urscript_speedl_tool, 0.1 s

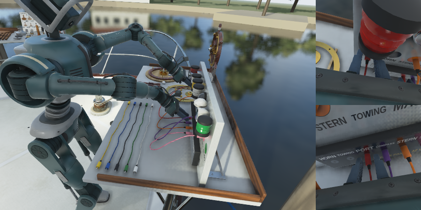R 183 552 796, 80 59 -9, -11 0 -99, 27. L 225 441 958, 80 59 -9, -12 0 -99, 27. Base. Camera 1494, 3 52 85, 100 -6 0

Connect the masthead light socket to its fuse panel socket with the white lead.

speedl(in_tool([-0.063, -0.003, -0.124, 0.00, 0.00, 0.00]), a=5) # right
rq_move(193) # right
speedl(in_tool([-0.038, 0.003, -0.101, 0.00, 0.00, 0.00]), a=5) # left
rq_move(193) # left
set_base([0.000, 0.000, 0.00])
